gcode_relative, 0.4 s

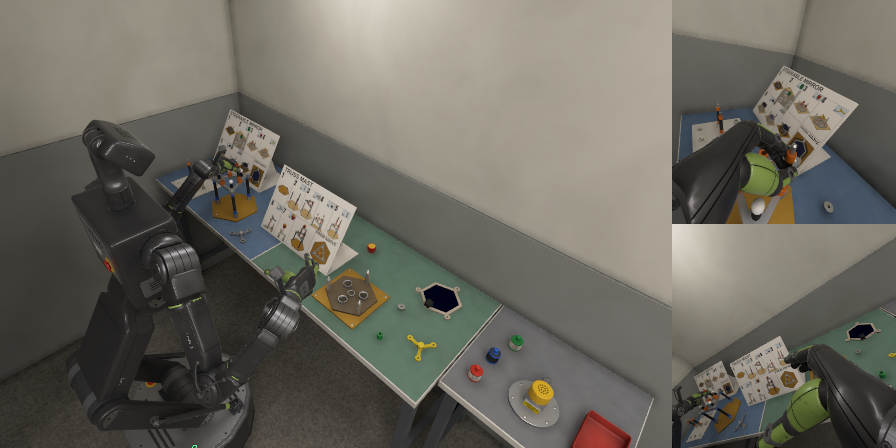R 274 -382 376, 24 92 -31, 97 -25 0, 96, tips 15 -12 123, 21 106 124, 4 106 125, -13 107 122, -28 104 102. L 578 356 221, 76 -12 -64, -23 -97 -8, 3, tips 19 -39 124, 24 -58 125, 6 -57 124, -10 -43 56, -22 -42 51. Base. Camera -196 -995 1141, 57 54 -63, 71 -70 4

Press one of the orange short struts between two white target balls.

T1 G91 G1 X0.4 Y0.4 Z0.0
T2 G91 G1 X-0.1 Y1.1 Z9.7 A0.0 B0.0 C0.0 S0.0
